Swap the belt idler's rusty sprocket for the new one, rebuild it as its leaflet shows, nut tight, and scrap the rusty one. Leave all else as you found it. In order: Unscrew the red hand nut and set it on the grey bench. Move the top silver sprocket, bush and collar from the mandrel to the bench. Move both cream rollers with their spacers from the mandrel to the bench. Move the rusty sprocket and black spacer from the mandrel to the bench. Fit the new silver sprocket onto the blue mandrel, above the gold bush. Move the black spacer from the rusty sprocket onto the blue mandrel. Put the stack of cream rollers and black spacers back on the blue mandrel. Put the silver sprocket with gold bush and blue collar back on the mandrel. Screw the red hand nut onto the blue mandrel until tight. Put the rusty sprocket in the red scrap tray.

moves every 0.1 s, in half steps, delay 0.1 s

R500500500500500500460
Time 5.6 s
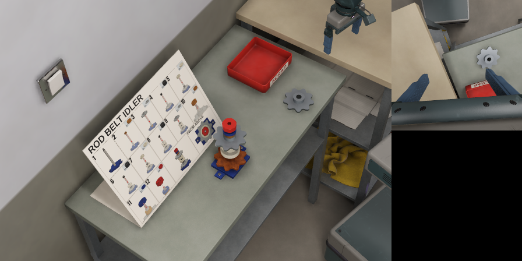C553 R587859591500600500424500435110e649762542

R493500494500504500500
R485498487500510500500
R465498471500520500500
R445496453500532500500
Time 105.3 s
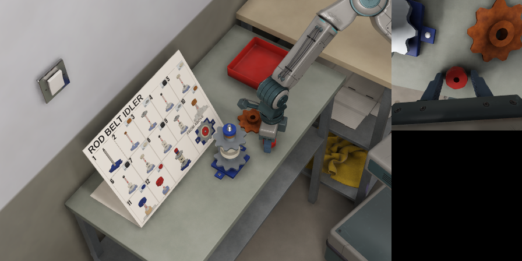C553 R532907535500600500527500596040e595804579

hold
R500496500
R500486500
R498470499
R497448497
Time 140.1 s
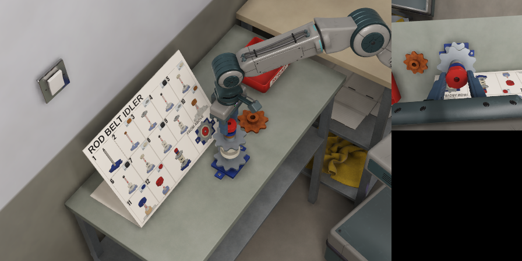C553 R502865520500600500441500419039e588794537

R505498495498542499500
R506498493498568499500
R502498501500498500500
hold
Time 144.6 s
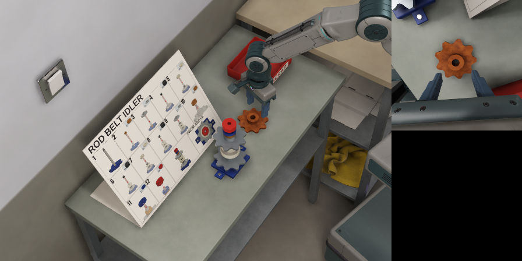C553 R524897561500600500440500580057e594788544

R490534493
R486536490
R487530488
R486520490
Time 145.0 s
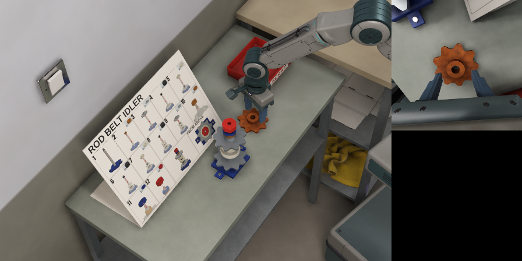C553 R522903559500600500440500580057e591792543

hold
R499502498
hold
R500500500
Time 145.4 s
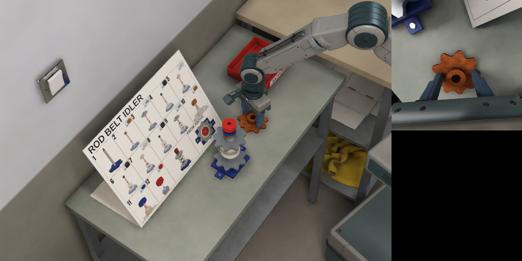C553 R520906558500600500440500580057e589794543

R500500500500500500465
R500500500
hold
hold
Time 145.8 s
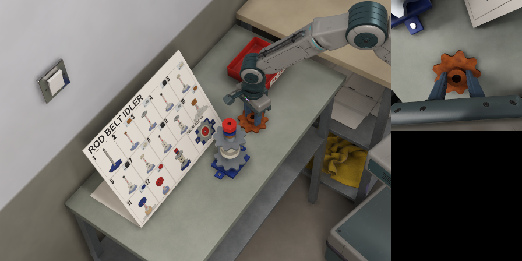C553 R520906558500600500440500580035e589794543

R500498500
R500488500e507494506
R501474502
R503452511500502500500
R504436522500504500500
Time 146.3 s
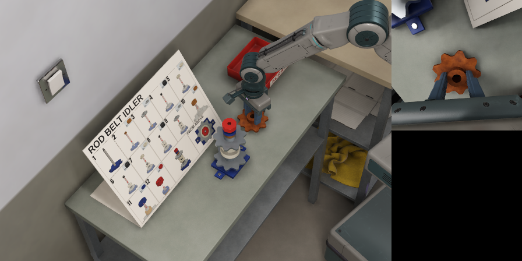C553 R520904558500600500440500580036e590792543

R508434546500510500500
R513446570500514500500
R516466590500518500500
R519486601500520500500
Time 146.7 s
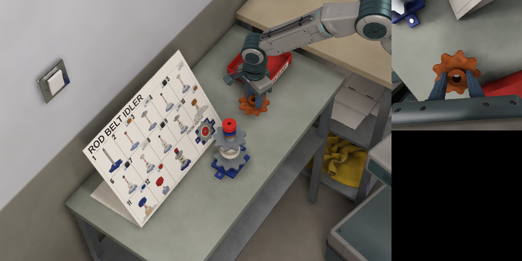C553 R522892567500600500445500584036e595788546

R520496605500520500500
R519498607500520500500
R519496607502522501500
R521498604502522501500
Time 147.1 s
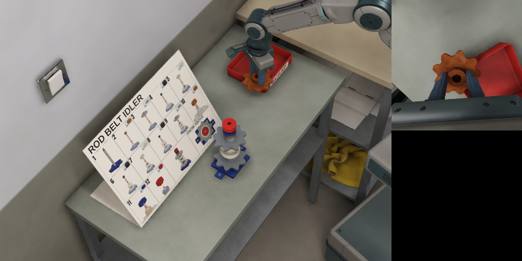C553 R525890588500600500458500591036e595790555

R517512592500518500500
R515528579500514500500
R510546553500510500500
R504554528
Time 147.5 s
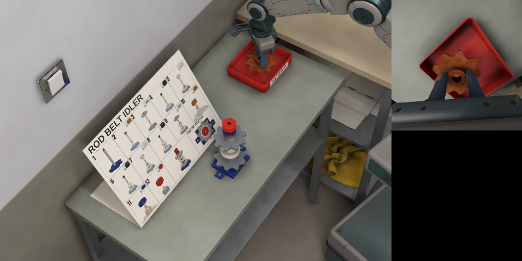C553 R529893608500600500471500596036e594794564

R501548511
R501536502500502500500
R501522498
R501514498
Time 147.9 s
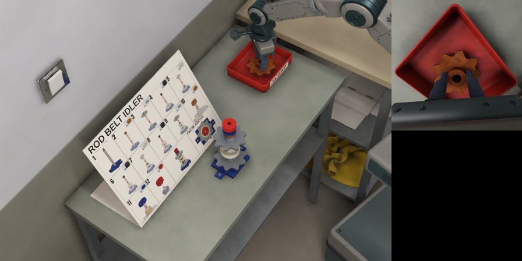C553 R529903612500600500473500596036e591800567

R500506500
hold
hold
R500498500
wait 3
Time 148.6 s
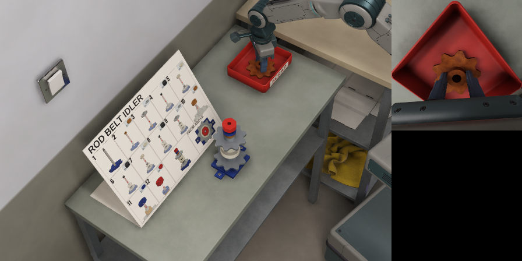C553 R529905612500600500474500596036e590801568

R500500500500500500524
hold
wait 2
R502496501
R502488499
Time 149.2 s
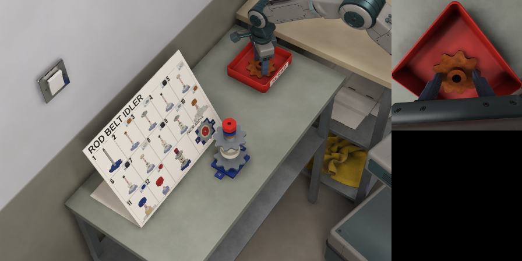C553 R529905612500600500474500596060e590801568

R505472497
R510448494
R519430491
R532418482
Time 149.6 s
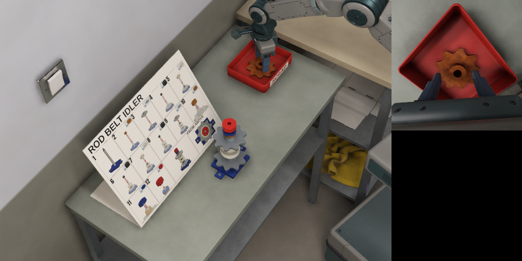C553 R530899611500600500474500596060e593797566

R545418473
R555424466
R560434465500500500500
R557442466
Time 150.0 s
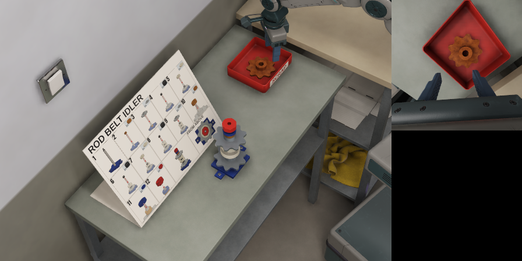C553 R539883606500600500474500596060e603785560

R549452472
R535468481
R518482488
R506492493
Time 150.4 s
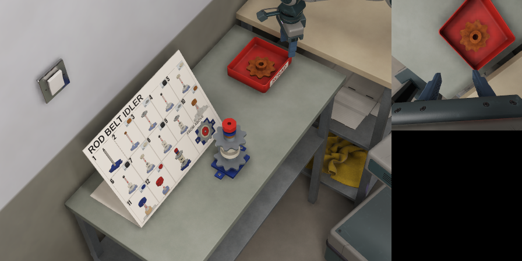C553 R549873601500600500474500596060e614775554

hold
R500500500
hold
hold
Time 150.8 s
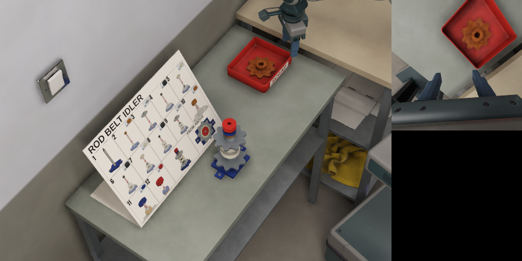C553 R550872600500600500474500596060e615775553

hold
hold
hold
hold
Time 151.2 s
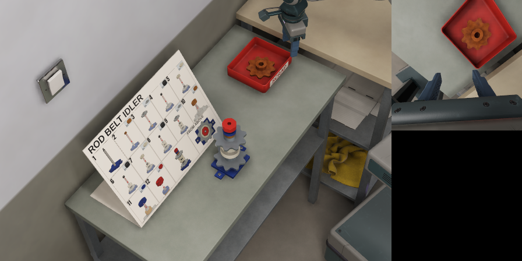C553 R550872600500600500474500596060e615775554

hold
hold
hold
hold
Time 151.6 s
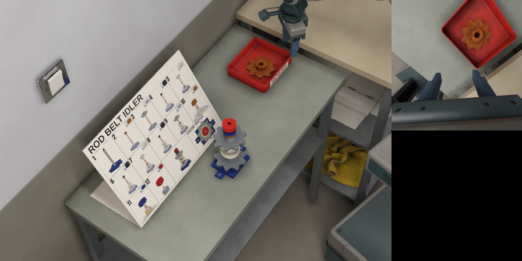C553 R550872600500600500474500596060e615775554

done
